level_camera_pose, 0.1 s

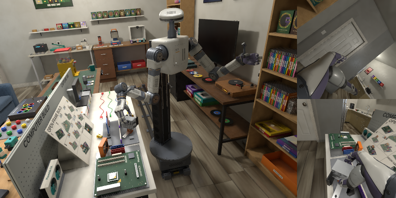R -183 638 1042, 37 90 -21, -40 -5 -91, 61, tips 15 9 124, 24 85 125, 7 84 126, -10 40 66, -21 39 59. L 588 310 1145, -73 -17 -66, -68 19 70, 96, tips 15 12 123, 21 -106 124, 4 -106 125, -13 -107 122, -28 -104 102. Base. Camera 740, -3 43 90, 100 8 0
R454660511537590479460495409061t500500500i500500500m500500500r500500500l500500500 L647578536427483434432519570096t500500500i500500500m500500500r500500500l500500500 B500500500

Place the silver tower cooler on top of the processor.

R454659511536590477456495410060r500500499
